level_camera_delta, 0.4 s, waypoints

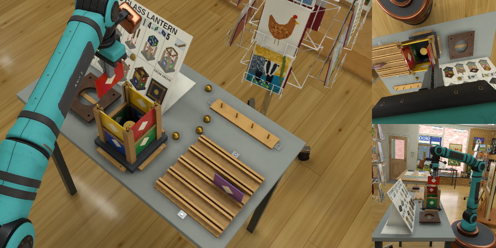R -176 876 761, 1 100 0, -79 1 61, 3. Camera 1172, 3 83 56, 100 -4 0

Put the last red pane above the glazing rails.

R498533501501503501497
